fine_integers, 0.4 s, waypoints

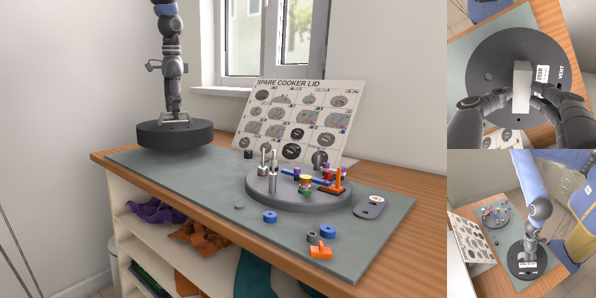R 633 204 150, 1 5 -100, 20 98 5, 29, tips 0 -26 176, 15 25 178, -15 26 178. Base. Camera 362 -701 278, 43 86 -27, 89 -45 -1
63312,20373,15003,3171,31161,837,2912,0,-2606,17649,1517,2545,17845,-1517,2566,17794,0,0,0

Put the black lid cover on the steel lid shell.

65508,14040,19530,-6291,30833,878,1446,0,-605,16880,1517,890,17338,-1517,1118,17332,2,1,-1
